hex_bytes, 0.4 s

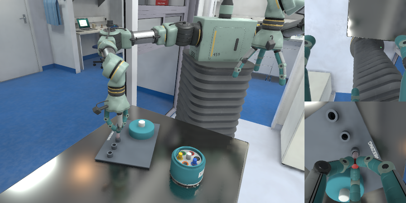R -113 446 644, 0 100 0, -36 0 93, 8, tips 0 -11 146, 9 5 146, -12 7 146. L 382 209 667, 0 100 0, -99 0 -12, 142, tips 0 82 147, 71 -41 147, -71 -41 147. Base. Camera 517, 2 45 89, 100 -5 0

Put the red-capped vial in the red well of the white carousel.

8057FD798800800800FFF800800800800800800800800800800800800800800800000800800800800800800800800800800800800
